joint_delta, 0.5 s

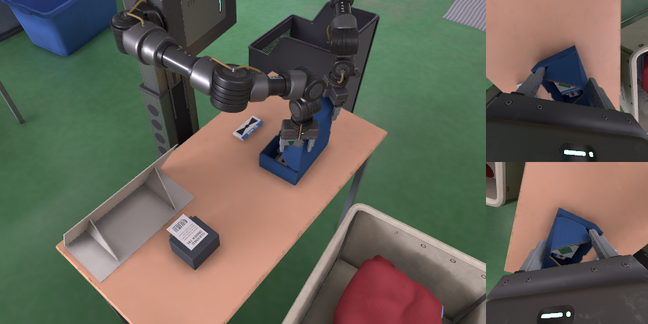R joints 91 9 -108 76 -73 10 31, 561 -95 193, -7 3 -100, -80 -60 4, 81. L joints 94 13 -114 79 -68 13 28, 565 133 193, -7 -3 -100, 78 -62 -4, 82. Torso joints 857. Base. Camera 935 -927 1252, -36 51 -78, 82 57 -1

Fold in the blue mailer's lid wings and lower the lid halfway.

R476522548531524480675486 L469524562522509476668485
